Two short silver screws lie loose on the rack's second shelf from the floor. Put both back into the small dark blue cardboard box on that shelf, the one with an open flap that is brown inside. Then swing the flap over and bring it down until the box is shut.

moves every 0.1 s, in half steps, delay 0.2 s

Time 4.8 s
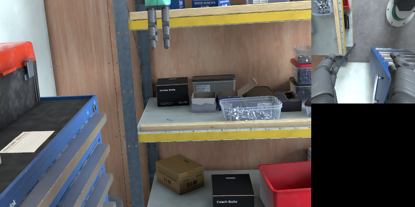C516 R498538544500600500496500400126t518426647i518574647m482574647r482426647e510477522

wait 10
R500502500
R500508500
R500516500e500516500
R500522500e500522500
R500530500e500530500
R500536500e500536500
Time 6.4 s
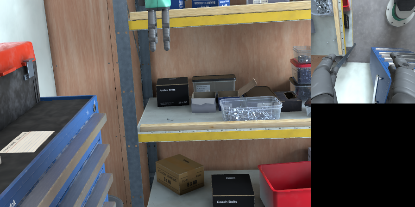C516 R498541544500600500496500400126t518426647i518574647m482574647r482426647e510480522

R500544500e500540500
R500548500e500542500
R500556500e500544500
R500556500e500542500
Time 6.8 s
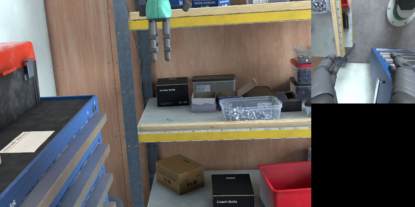C516 R498549544500600500496500400126t518426647i518574647m482574647r482426647e510489522

R500556500e500542500
R500556500e500542500
R500554500e500542500
R500558500e500542500
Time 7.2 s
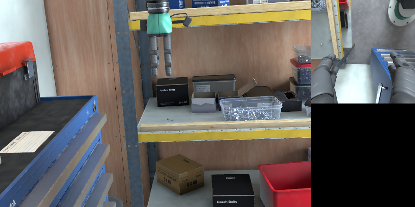C516 R498561544500600500496500400126t518426647i518574647m482574647r482426647e510499522

R500556500e500542500
R500556500e500542500
R500556500e500542500
R500558500e500542500
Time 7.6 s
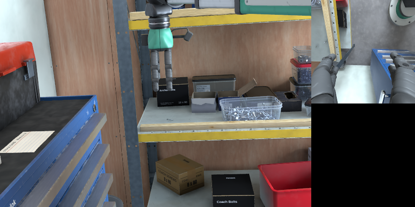C516 R498571544500600500496500400126t518426647i518574647m482574647r482426647e510509522

R500558500e500542500
R500554500e500542500
R500554500e500542500
R500556500e500542500
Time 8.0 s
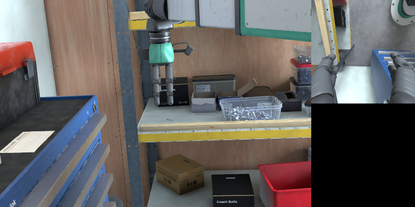C516 R498579544500600500496500400126t518426647i518574647m482574647r482426647e510519522

R500556500e500542500
R500556500e500542500
R500554500e500542500
R500556500e500542500
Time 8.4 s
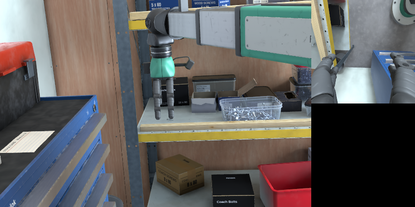C516 R498589544500600500496500400126t518426647i518574647m482574647r482426647e510529522

R500556500e500542500
R500556500e500542500
R500556500e500542500
R500556500e500542500
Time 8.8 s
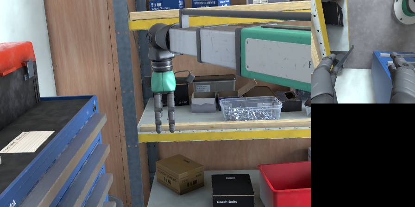C516 R498601544500600500496500400126t518426647i518574647m482574647r482426647e510539522

R500556500e500542500
R500554500e500542500
R500556500e500542500
R500556500e500542500
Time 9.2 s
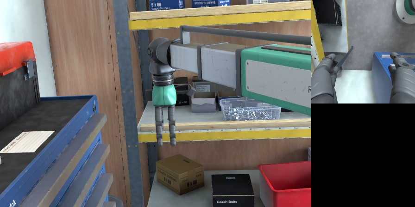C516 R498609544500600500496500400126t518426647i518574647m482574647r482426647e510549522

R500550500e500542500
R500544500e500542500
R500532500e500532500
R500520500e500520500
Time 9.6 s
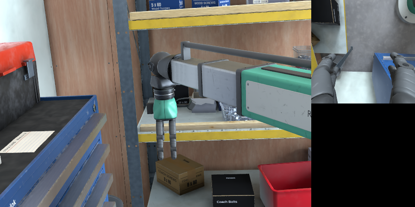C516 R498621544500600500496500400126t518426647i518574647m482574647r482426647e510559522

R500510500e500510500
hold
hold
R500498504501508503500t500502500i500499500m500499500r500501500
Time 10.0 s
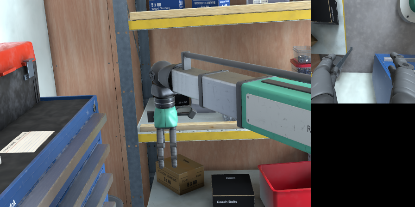C516 R498623544500600500496500400126t518426647i518574647m482574647r482426647e510562522

R500500507504520505500t500510500i500490500m500490500r500510500
R503500514505538510500t500512500i500488500m500488500r500512500
R503498521506554516500t500511500i500489500m500489500r500511500
R501496527507566519500t500507499i500490499m500490499r500510499
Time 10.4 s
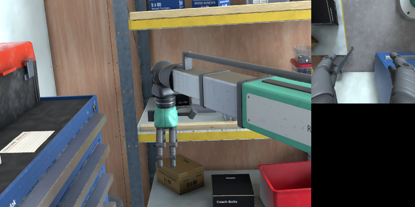C516 R498623546496600503480502402115t518435647i518565647m482565647r482435647e512562522

R500494529506570523500t500506500i500489500m500489500r500511500
R499492531503572525500t500505500i500489500m500489500r500511500
R498490532499574528500t500506500i500488500m500488500r500512500
R496488536498572529500t500507500i500489497m500489497r500511497
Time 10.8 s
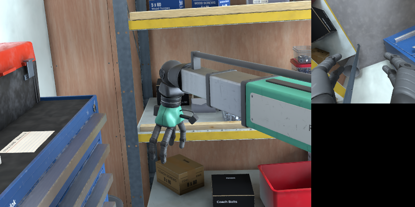C516 R498622552483598512433497426094t518443647i518553647m482553647r482447647e519562522

R494484534497572531500t500508499i500489492m500489492r500511492
R493484536493570533500t500508500i500488486m500488486r500512486
R496482540490570534500t500509497i500488487m500488487r500512487
R494482542487568535500t500509494i500489491m500489491r500511491
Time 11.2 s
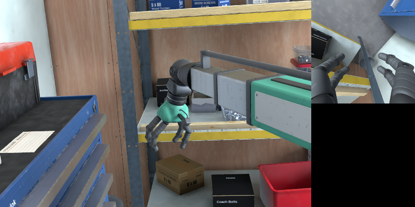C516 R497619560471593521408479466073t518451646i518540642m482540642r482460642e525562524

R494480542485566538500t500509490i500489496m500489496r500511496
R496478543483566541500t500512487i500490499m500490499r500510499
R495478544481564540500t500511490i500489500m500489500r500511500
R497476548478562541500t500509494i500495500m500495500r500505500
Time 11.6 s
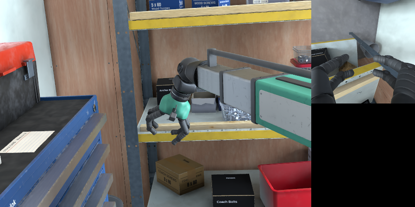C516 R495614570457585531417449524044t518465637i518525631m482525631r482475631e530562528

R500476552476562541500t500506498i500495500m500495500r500505500
R500478555471560541500t500505499
R499480557468558541500t500505500
R504484564467558540500t500507500
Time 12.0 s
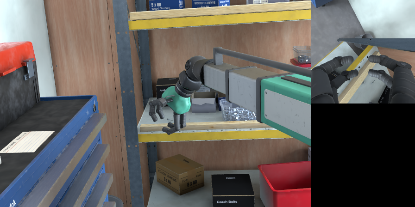C516 R494610581449578537452438562029t518474631i518519631m482519631r482481631e534562535

R506490568463558535500t500506500
R506498575460558532500t500502500i500498499m500498499r500502499
R508504579457558527500t500504498i500493496m500493496r500507496
R510514583455558521500t500502500i500500499m500500499r500500499
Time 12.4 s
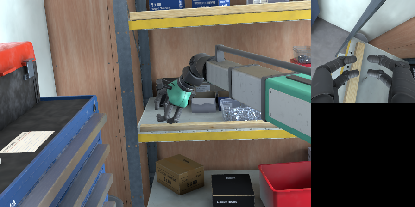C516 R495607598445573541509457590020t518481631i518517631m482517631r482483631e536562549

R510518583456558517500i500502501m500502501r500498501
R508520572462550511500i500504502m500504502r500496502
R506518557471540508500
R505512537481528504500
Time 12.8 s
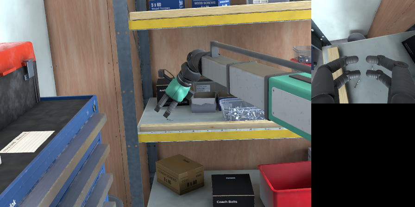C516 R497610614451578538547487587017t518483630i518516630m482516630r482484630e533562568

R503508521487516501500
R501502510494508501500
R501500503
hold
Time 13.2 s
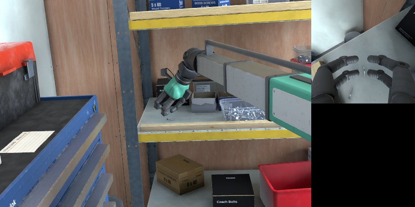C516 R498612621455582536563500578018t518483631i518517631m482517631r482483631e532562575

hold
hold
R500506500496500495500
R500514500492500490500
R499520502488500485500
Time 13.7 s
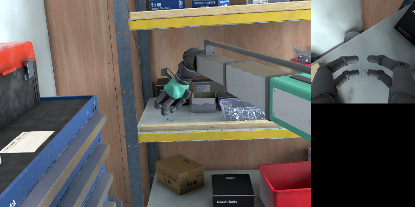C516 R498613621457583535563500577018t518483631i518517631m482517631r482483631e531562575

R499524502484500480500
R499522502484500480500
R500516500486500484500
R500512500490500489500
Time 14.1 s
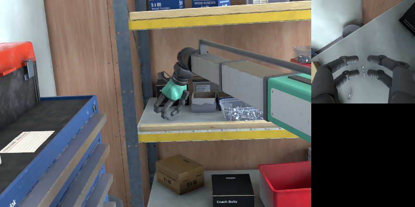C516 R498617621466590527563500577018t518483631i518517631m482517631r482483631e525562581

R500508500494500491500
hold
hold
hold
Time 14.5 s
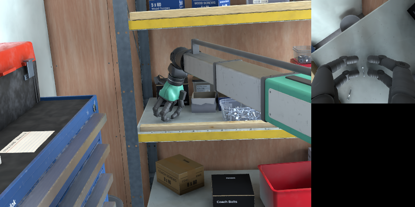C516 R499620621474594521563500577018t518483631i518517631m482517631r482483631e522562584

Rt500506500i500495500m500495500r500505500
hold
Ri500495500m500495500r500505500
Rt500503500i500495500m500495500r500505500
Rt500503500i500495500m500495500r500505500
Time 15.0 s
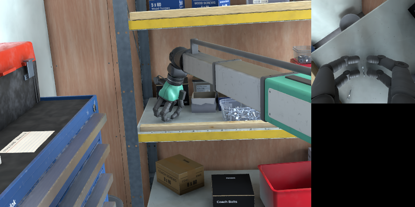C516 R498620621474594521563500577009t518488631i518513631m482513631r482487631e522562584

Rt500503500i500495500m500495500r500505500
Rt500504500i500495500m500495500r500505500
Rt500504500i500495500m500495500r500505500
Rt500499500i500499500m500499500r500501500
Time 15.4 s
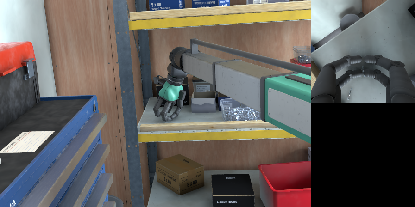C516 R498620621474594521563500577000t518492631i518508631m482508631r482492631e522562584

Rt500501498i500496497m500496497r500504497
Ri500497497m500497497r500503497
Ri500496497m500495497r500505497
Ri500498499m500497498r500503498
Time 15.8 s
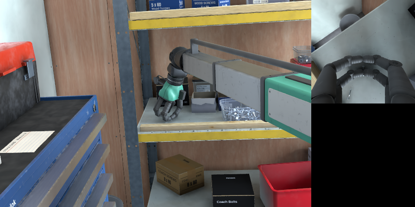C516 R498620621474594521563500577000t518493630i518506630m482507631r482493631e522562584

R500500500502500501500
R500496500504500505500
R500490500508500510500
R503482499512498515500
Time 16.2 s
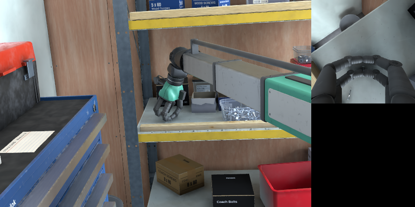C516 R498619621472593523563500577000t518493630i518506630m482507631r482493631e523562583

R503478499514498519500
R503478499514500519500
R506484499513502513500
R512490500511502505500
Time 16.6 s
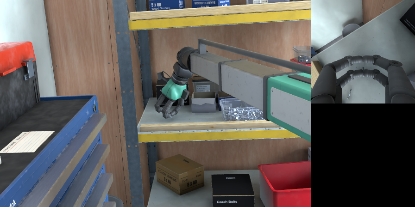C516 R498615621461587531563500578000t518493630i518506630m482507631r482493631e529562578

R528492504513506499500
R552492508515510495500
R572488511517514492500
R585484512524518489500
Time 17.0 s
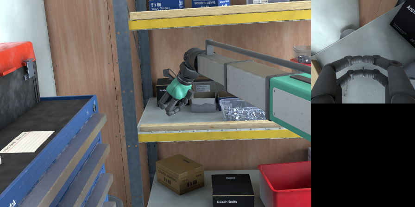C516 R507612623463582543567491574000t518493630i518506630m482507631r482493631e535562572

R588478512526520489500
R582474513527522491500
R577470514526524493500
R572468514525526495500
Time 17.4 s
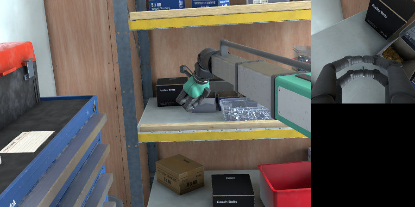C516 R524608626476575561575475561000t518493630i518506630m482507631r482493631e545562564

R571466520524530496500
R571464527523534501500
R571468534519536503500
R569476540515536507500
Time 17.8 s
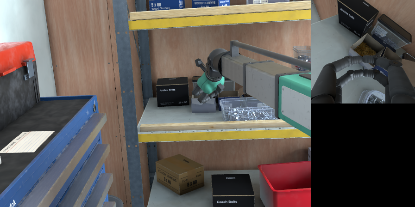C516 R541600631493563578586464537000t518493630i518506630m482507631r482493631e550562558

R563486543509536508500
R555496543503538509500
R551506543498540511500
R549514542493542510500
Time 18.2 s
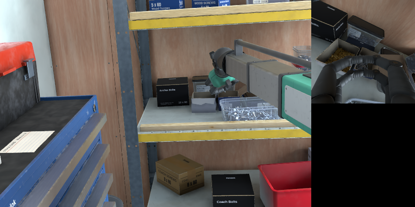C516 R556597640512557581594468509000t518493630i518506630m482507631r482493631e553562566

R543516533491540506500
R534516522492532505500
R522512510493524503500
R515508503494516501500
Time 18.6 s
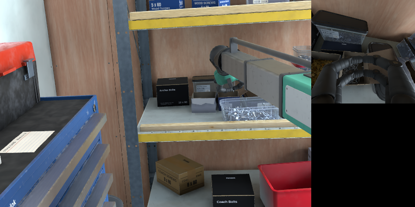C516 R566600647530562572595473483000t518493630i518506630m482507631r482493631e551562578

R507506500497508501500
hold
hold
R500500500500500500500
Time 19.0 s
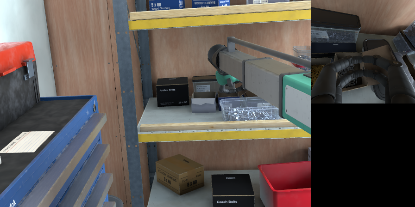C516 R568602647535565568594474476000t518493630i518506630m482507631r482493631e551562581

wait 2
Rt500500499i500499499m500498498r500502498
Rt500496500i500504500m500503499r500497499
Rt500492501i500510501m500508500r500492500
Rt500491501i500511501m500510500r500490500
hold
Ri500505500
hold
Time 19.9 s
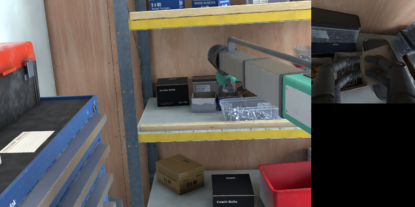C516 R568602647535565568594474476014t518484631i518514631m482514630r482486630e551562581

hold
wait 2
R500496500503500499500i500499500
R500490500506500499500
R498486499510498499500
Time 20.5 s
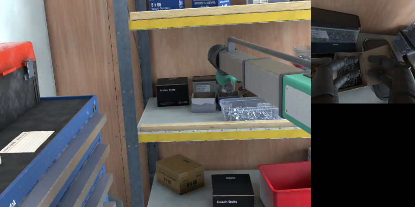C516 R568601648535564568594474476019t518483631i518518631m482517630r482483630e551562581

R496484495510496499500
R487486487510494499500
R471490474509490501500
R453492458506484502500
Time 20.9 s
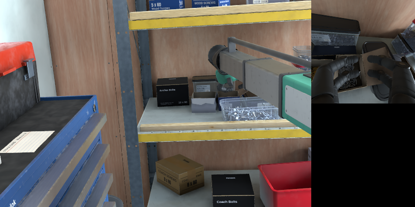C516 R568598647534559573594475477018t518483631i518517631m482517630r482483630e550562576

R435492446505476503500
R425494442504476505500
R425502447500478504500
R421514449492480505500
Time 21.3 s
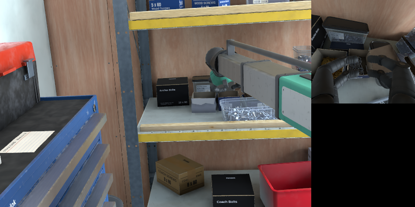C516 R553596635520556580597478491018t518483631i518517631m482517630r482483630e546562562

R418526449486482507500
R416534446480486509500
R419536441476490511500
R418536442477492514500
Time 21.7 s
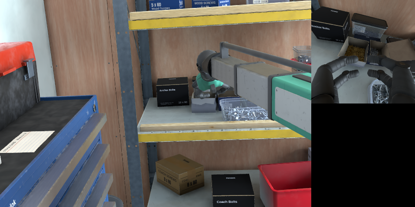C516 R537600625508563577598482504018t518483631i518517631m482517630r482483630e537562553

R416536450476496515500
R417532458477500514500
R427526469481502511500
R444518480485502509500
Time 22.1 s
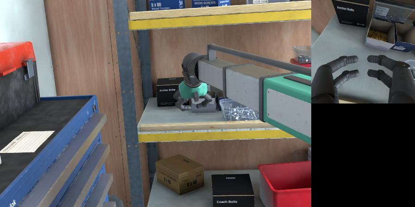C516 R518608613498576565599493511018t518483631i518517631m482517630r482483630e526562549

R463512488490500505500
R478506493493500503500
R492502497
hold
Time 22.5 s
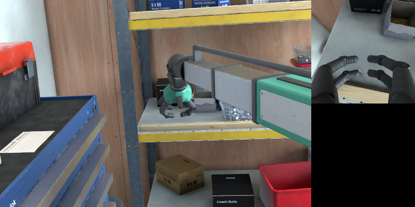C516 R507612608495582558599499510018t518483631i518517631m482517630r482483630e519562550

hold
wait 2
R500506500494500501500
R499514502488500500500
R501522503479500499500
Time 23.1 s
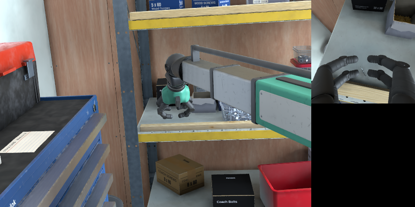C516 R506613608494583556600500510018t518483631i518517631m482517630r482483630e519562550

R501526503475500498500
R501524503475500498500
R499518502478500498500
R500512500485500497500
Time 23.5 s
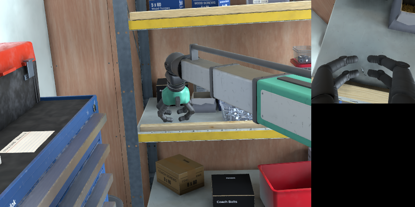C516 R507617608495590543600501510018t518483631i518517631m482517630r482483630e518562559

R500508500491500499500
R500504500494500501500
R500502500497500501500
hold
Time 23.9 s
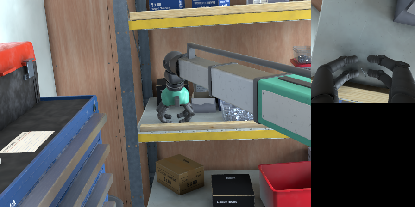C516 R506620608496594533600500510018t518483631i518517631m482517630r482483630e518562564

Rt500504500i500496500m500496500r500504500
Rt500505500i500495500r500505500
Rt500505500i500495500m500496500
Rt500504500i500495500m500496500r500505500
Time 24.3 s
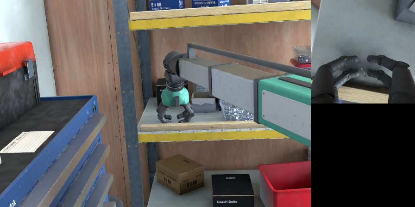C516 R506620608496594533600501510013t518485631i518514631m482515630r482485630e517562564

Rt500503500i500495500m500496500r500505500
Rt500503500i500495500m500496500r500505500
Rt500504500i500495500m500495500r500505500
Rt500504500i500495500m500496500r500505500
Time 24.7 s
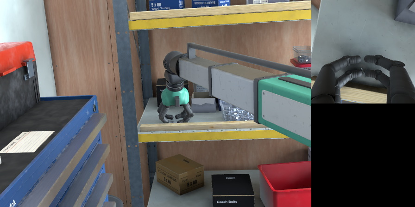C516 R506620608496594533600501510003t518490631i518509631m482511630r482491630e518562564

Rt500504500m500495500
Rt500500499i500499499m500500499r500501499
Rt500501498i500497497m500497498r500503498
hold
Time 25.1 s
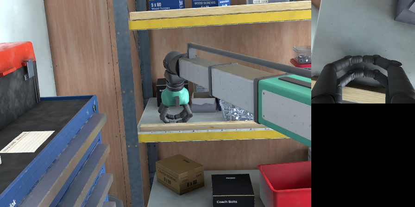C516 R507620608496594533600501510000t518492631i518506631m482508631r482493631e518562564

Rt500502499i500496498m500496499
hold
hold
hold
